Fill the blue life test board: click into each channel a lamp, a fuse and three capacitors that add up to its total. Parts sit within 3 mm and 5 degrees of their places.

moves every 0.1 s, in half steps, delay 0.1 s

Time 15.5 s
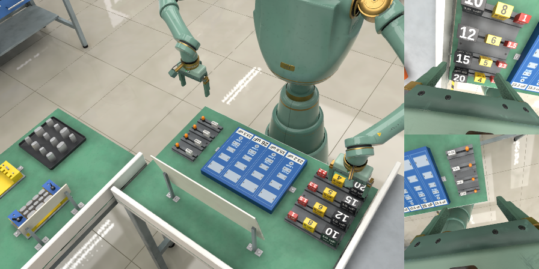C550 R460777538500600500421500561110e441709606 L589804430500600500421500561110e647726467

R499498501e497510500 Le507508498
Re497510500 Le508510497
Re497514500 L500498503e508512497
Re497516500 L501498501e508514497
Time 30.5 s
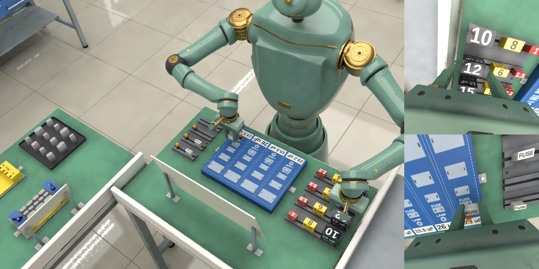C550 R493822507501600502421500562029e443761558 L583818411501600501421500561073e641762453

hold
hold
hold
hold
hold
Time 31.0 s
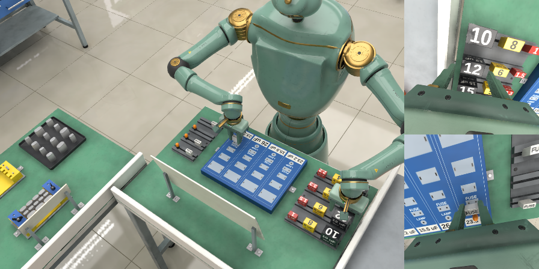C550 R495823505501600501421501562029e445762556 L583818411501600501421500561073e641762453

R498504501 L501504502
R498508501 L500508500
R499508503 L500510500
R501508502500502500500 L500510500
R501508502 L503510501
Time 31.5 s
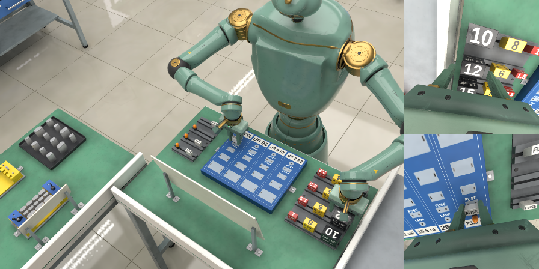C550 R495824505501600501421500562029e445763556 L583819411501600501421500561073e641763453

R500508500 L503510501
R500508500 L500510500
R500508500 L498510501
R500510500 L498512501
